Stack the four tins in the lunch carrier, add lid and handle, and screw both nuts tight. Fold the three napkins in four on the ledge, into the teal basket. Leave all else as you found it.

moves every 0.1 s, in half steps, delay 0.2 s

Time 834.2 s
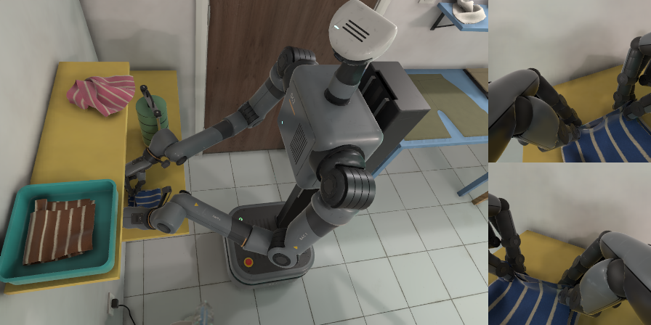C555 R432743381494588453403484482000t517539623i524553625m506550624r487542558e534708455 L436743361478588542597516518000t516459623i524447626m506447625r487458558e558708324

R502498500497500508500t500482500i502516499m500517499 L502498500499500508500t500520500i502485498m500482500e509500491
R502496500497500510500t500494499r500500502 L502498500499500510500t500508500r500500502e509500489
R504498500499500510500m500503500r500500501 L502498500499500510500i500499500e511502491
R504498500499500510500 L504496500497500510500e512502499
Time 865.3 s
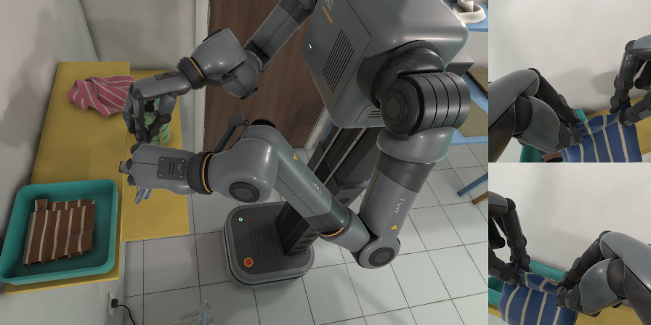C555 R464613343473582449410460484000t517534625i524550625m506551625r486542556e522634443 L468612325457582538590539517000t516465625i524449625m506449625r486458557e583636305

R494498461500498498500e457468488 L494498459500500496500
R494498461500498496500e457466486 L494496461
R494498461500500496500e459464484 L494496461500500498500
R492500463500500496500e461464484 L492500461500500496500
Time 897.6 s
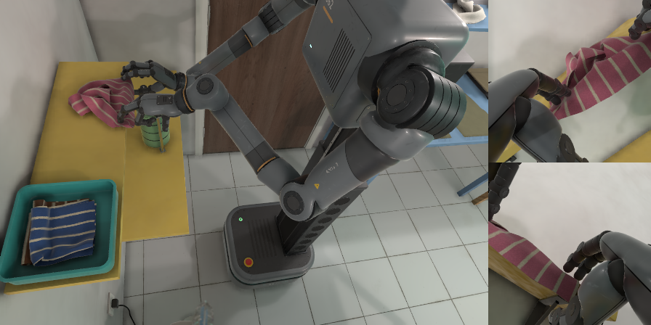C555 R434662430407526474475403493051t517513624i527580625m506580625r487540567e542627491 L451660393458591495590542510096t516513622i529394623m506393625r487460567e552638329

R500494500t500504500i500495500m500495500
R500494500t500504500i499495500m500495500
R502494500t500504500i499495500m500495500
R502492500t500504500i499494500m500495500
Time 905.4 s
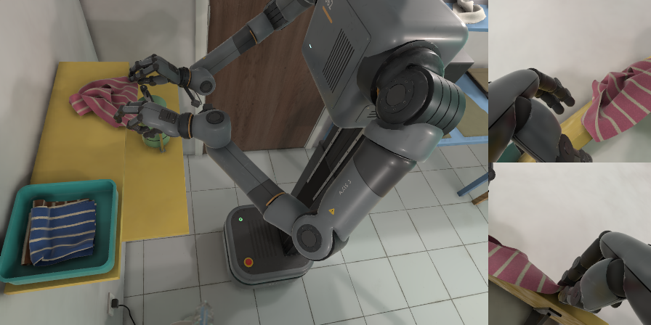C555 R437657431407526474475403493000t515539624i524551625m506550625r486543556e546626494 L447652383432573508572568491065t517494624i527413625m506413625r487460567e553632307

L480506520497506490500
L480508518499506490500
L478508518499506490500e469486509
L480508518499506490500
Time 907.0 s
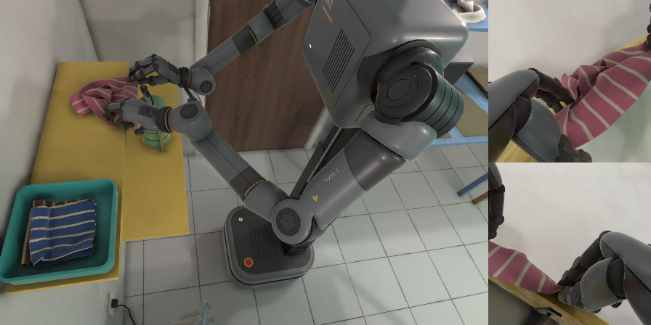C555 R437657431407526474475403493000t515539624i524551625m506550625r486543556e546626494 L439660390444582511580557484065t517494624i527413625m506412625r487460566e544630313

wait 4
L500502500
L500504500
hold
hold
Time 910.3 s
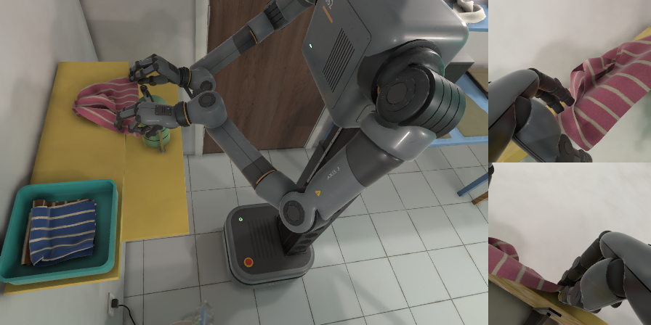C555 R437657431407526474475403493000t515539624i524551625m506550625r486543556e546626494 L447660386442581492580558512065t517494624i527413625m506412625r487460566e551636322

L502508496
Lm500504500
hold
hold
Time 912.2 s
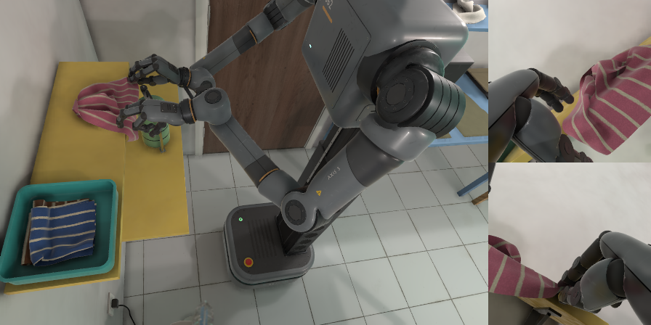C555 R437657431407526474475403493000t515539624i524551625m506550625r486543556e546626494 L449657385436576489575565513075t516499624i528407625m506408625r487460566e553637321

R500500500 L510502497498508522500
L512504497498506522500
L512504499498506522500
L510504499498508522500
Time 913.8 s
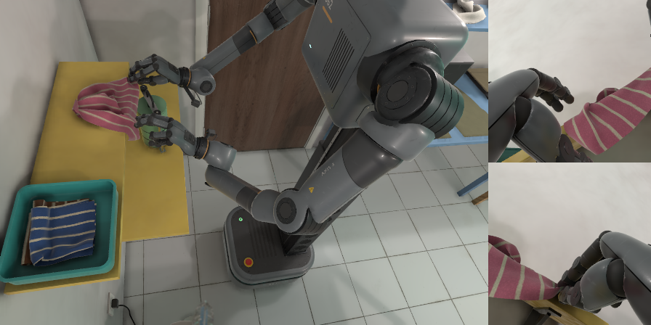C555 R437657431407526474475403493000t515539624i524551625m506550625r486543556e546626494 L454664386403525503525597499075t516499624i528407625m506408625r487460566e547633318

hold
hold
L495504506t500505500i500495500m500494500
L493508513500500504500t500510499i501493500m500489500
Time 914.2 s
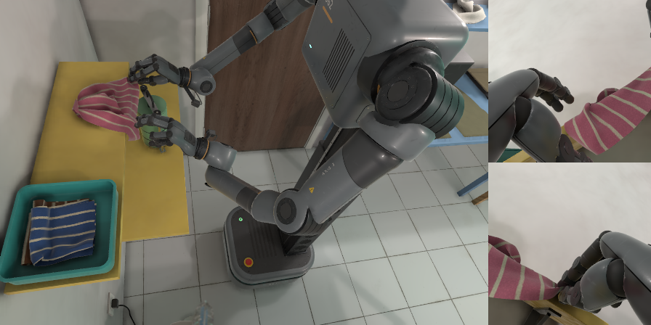C555 R437657431407526474475403493000t515539624i524551625m506550625r486543556e546626494 L454664386403526503526597499075t516499624i528407625m506408625r487460566e547633318

L492510515501500506500
L492510515502500504500
L489504513i500497500
L487500509500500502500
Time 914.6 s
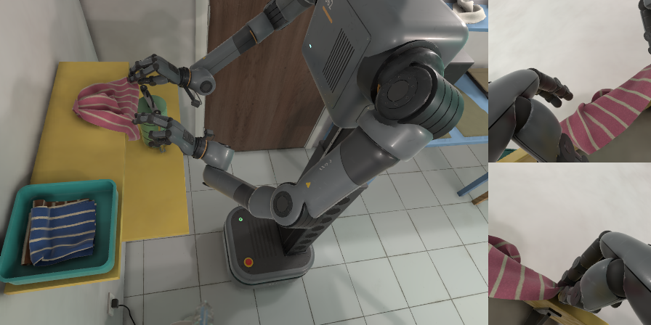C555 R437657431407526474475403493000t515539624i524551625m506550625r486543556e546626494 L452666389403523503523597499093t516508623i528400625m506397625r487460566e545634323

L485500507
L485500507500500502500
L485498507
L484496502
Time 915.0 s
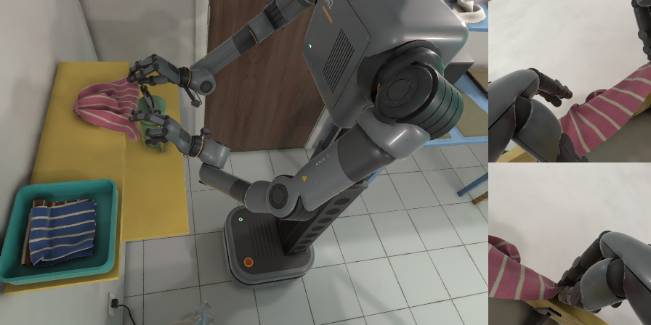C555 R437657431407526474475403493000t515539624i524551625m506550625r486543556e546626494 L449666391402521503521598499095t516509623i529398625m506397625r487460566e543633327

L482496498
L482496498
L482498498
L484500498
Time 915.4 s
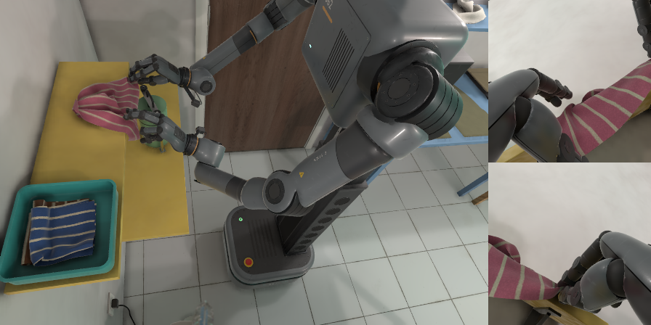C555 R437657431407526474475403493000t515539624i524551625m506550625r486543556e546626494 L445665391402521503521598499095t516509623i529398625m506397625r487460566e541633328

L484500496
L484498496
L490500499
L496500500
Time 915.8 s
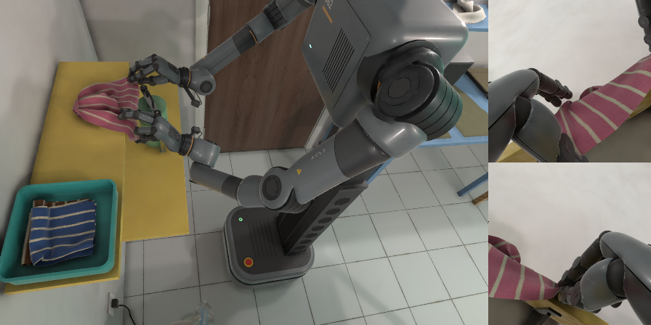C555 R437657431407526474475403493000t515539624i524551625m506550625r486543556e546626494 L442665390402521503521598499095t516509623i529398625m506397625r487460566e539632330

hold
hold
L502494498
L504490498
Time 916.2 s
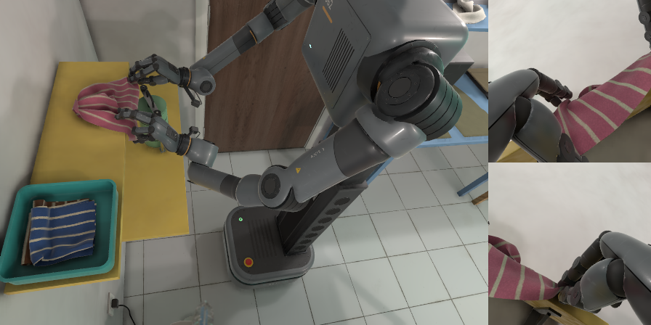C555 R437657431407526474475403493000t515539624i524551625m506550625r486543556e546626494 L441665390402521503521598499095t516509623i529398625m506397625r487460566e538632330

L504488496
L502488496
L506488497
L510488497
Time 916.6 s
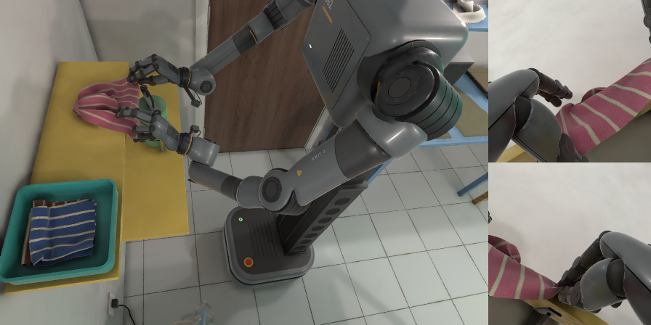C555 R437657431407526474475403493000t515539624i524551625m506550625r486543556e546626494 L442663389402521503521598499095t516509623i529398625m506397625r487460566e539632328

L511490495
L511488495
L511490495
L511490495
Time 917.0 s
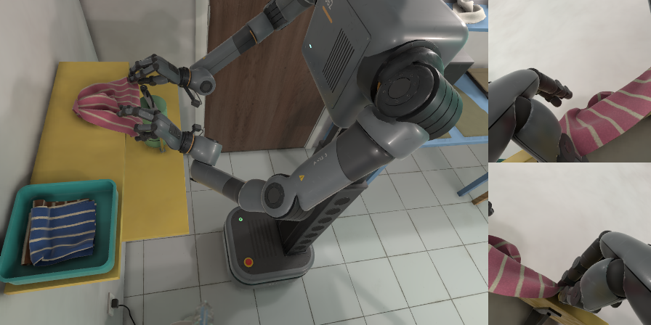C555 R437657431407526474475403493000t515539624i524551625m506550625r486543556e546626494 L444661389402521503521598499095t516509623i529398625m506397625r487460566e540632325

L510490497
L510492497
L510492497
L510490497
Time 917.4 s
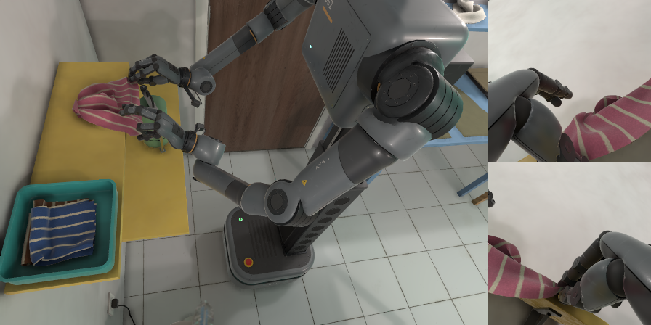C555 R437657431407526474475403493000t515539624i524551625m506550625r486543556e546626494 L446659388402521503521598499095t516509623i529398625m506397625r487460566e542632321

L508488497
L506490497
L506490497
L506488497
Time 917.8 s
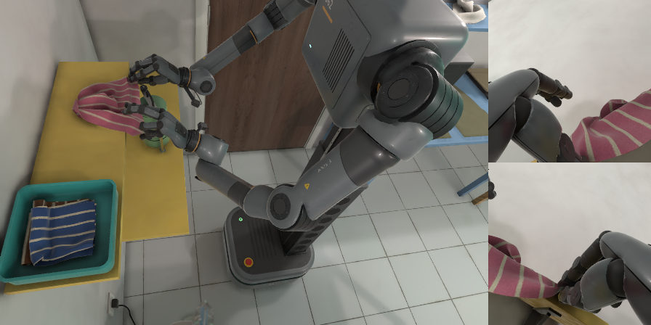C555 R437657431407526474475403493000t515539624i524551625m506550625r486543556e546626494 L448657387402521503521598499095t516509623i529398625m506397625r487460566e543632319

L506488497
L506490497
L504494498
hold
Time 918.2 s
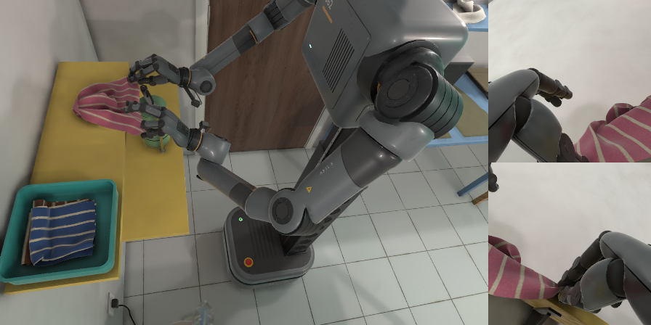C555 R437657431407526474475403493000t515539624i524551625m506550625r486543556e546626494 L449654387402521503521598499095t516509623i529398625m506397625r487460566e544632317

hold
hold
L502500500
hold
Lt500494501i500503500m500503500
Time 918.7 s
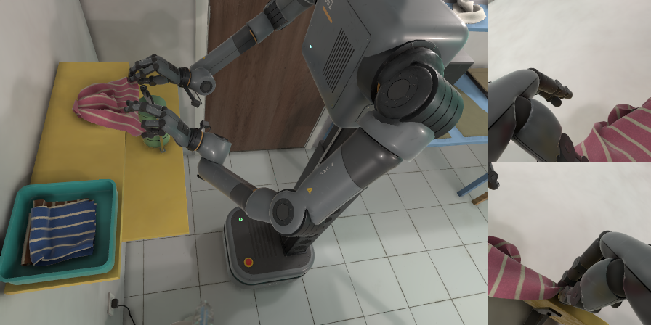C555 R437657431407526474475403493000t515539624i524551625m506550625r486543556e546626494 L450654387402521503521598499095t516509623i529398625m506397625r487460566e544631316

R506498501 L506504499t500488501i499508500m500509500
R510498501 L512508497t500486501i499511500m500512500
R512498499 L514510497t500490500i499510500m500512500
R512498499 L514508497500502502500t500499500i500501500m500502500
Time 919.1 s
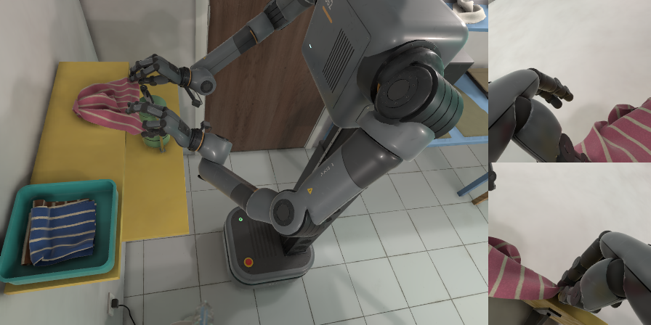C555 R438657431407526474475403493000t515539624i524551625m506550625r486543556e547625495 L451655386402521503521598499076t516498624i528406625m506405625r487460566e545632316

R512498499 L515508495t501488500i500506500m500506500r500500498
R510498501 L512510497500502500500t500498500i500503500m500503500r500500501
R508500501 L510510501m500504500r500500501
R508500501 L510512505500502500500t500497500i500501500m500503500r500500501
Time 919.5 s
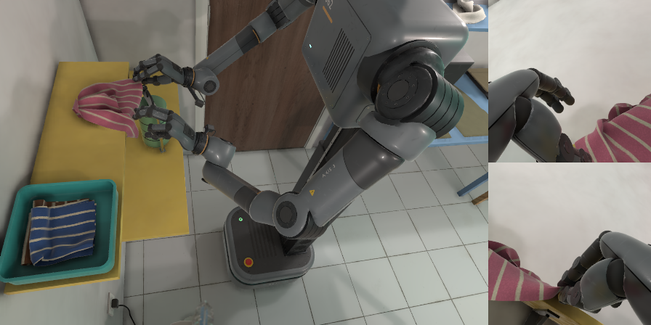C555 R441656431407526474475403493000t515539624i524551625m506550625r486543556e548625496 L454657386402521504521598499059t517489624i527413625m506413625r487460566e546632315

R510500499 L509512507t500502500m500501500
R510498499 L507512507500502500500
R508500501 L507512507m500499500
R508500501 L507512507500502500500
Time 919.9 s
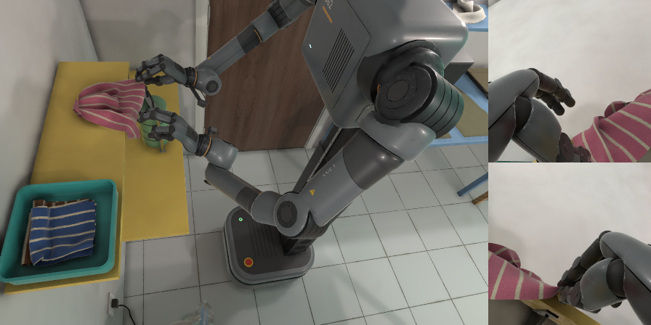C555 R443656431407526474475403493000t515539624i524551625m506550625r486543556e549625496 L456659387402521505521598499060t517491624i527414625m506415625r487460567e547633316

R508500499 L507512507
R508498499 L507510507500502500500
R508498501 L509510507
R510500501 L507512507500502500500
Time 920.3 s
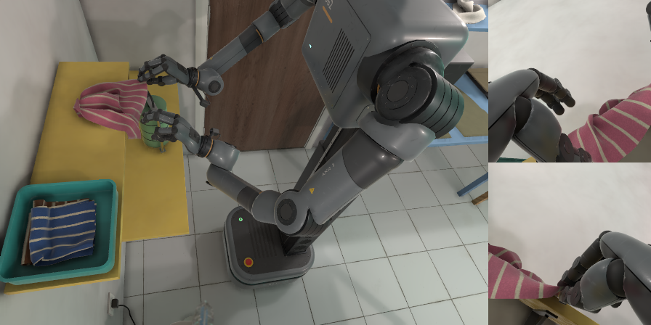C555 R444656431407526474475403493000t515539624i524551625m506550625r486543556e551625497 L458662389402521506520598498062t517492624i527414625m506414625r487460567e547633318

R510500499 L505512509500504500500
R510500499 L505508511
R510500501 L503508510500504498500
R512500501 L503508510
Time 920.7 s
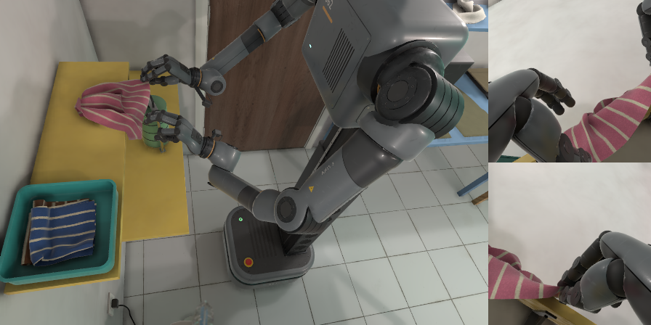C555 R446656431407526474475403493000t515539624i524551625m506550625r486543556e552624497 L459664391402520508520598498062t517492624i527414625m506414625r487460567e547634319

R512500499 L503508508500504500500
R510500499 L505508511
R510500499 L503508508500504500500
R510500501 L503508508
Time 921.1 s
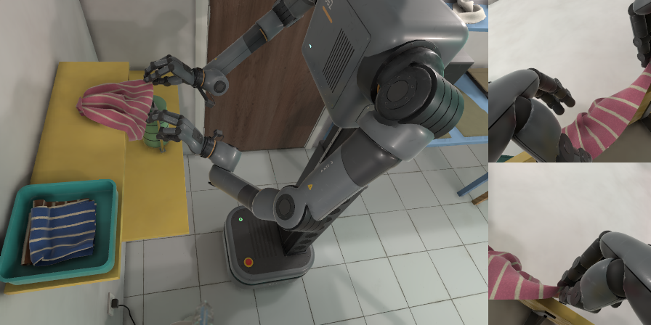C555 R449656431407526474475403493000t515539624i524551625m506550625r486543556e553624498 L460666393403521511521598498062t517492624i527414625m506414625r487460567e547634321

R506500501
hold
hold
hold
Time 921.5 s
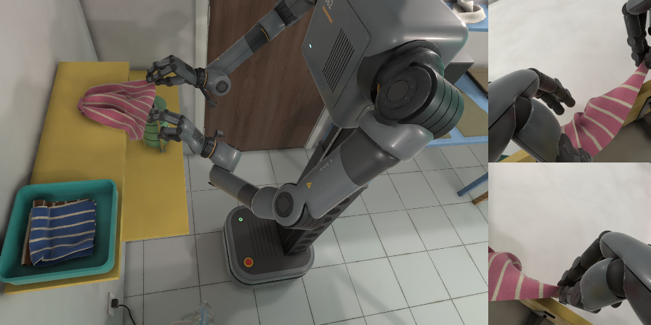C555 R450656431407526474475403493000t515539624i524551625m506550625r486543556e554624498 L460667394403521512521598497062t517492624i527414625m506414625r487460567e546634322

hold
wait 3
R500498500e506510503 Le495506491
Re510516505 L500498500e495514485
Re509520509 Le498522482
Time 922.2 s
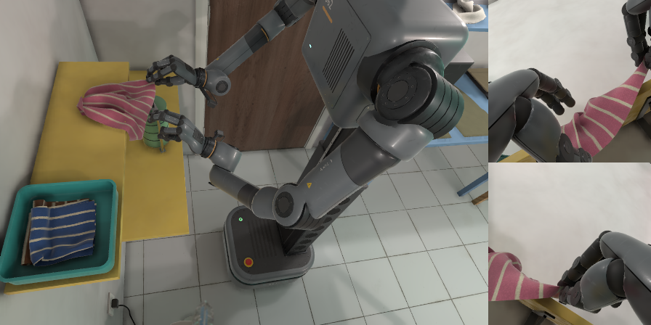C555 R450656431407526474475403493000t515539624i524551625m506550625r486543556e555624499 L460667394403521512521598497062t517492624i527414625m506414625r487460567e546635321

R502498500e507520511 Le500526482
Re507524513 Le500530480
Re507526513 Le498532480
Re507528513 Le498532480
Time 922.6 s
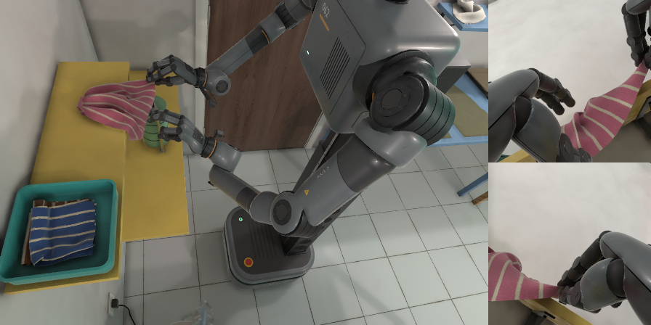C555 R450656431407526474475403493000t515539624i524551625m506550625r486543556e556629501 L460667394403521512521598497062t517492624i527414625m506414625r487460567e546640317

Re507528511 L500498500e500532482
Re505528511 Le500532484
Re505526509 Le499530486
R500500500e505524507 L500500500e499526488
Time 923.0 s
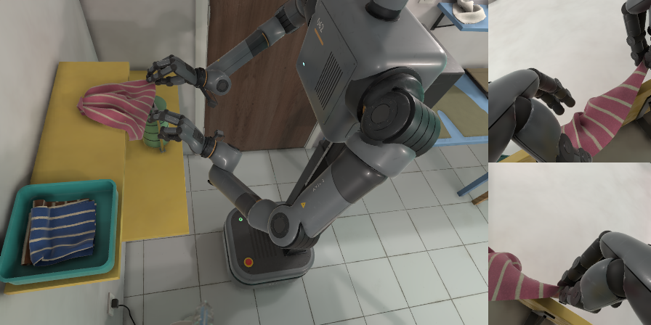C555 R450656431407526474475403493000t515539624i524551625m506550625r486543556e557633503 L460667394403521512521598497062t517492624i527414625m506414625r487460567e546645314

Re504520504 Le499522490
Re502516504 L500502500e499516492
R500500500 Le500510496
hold
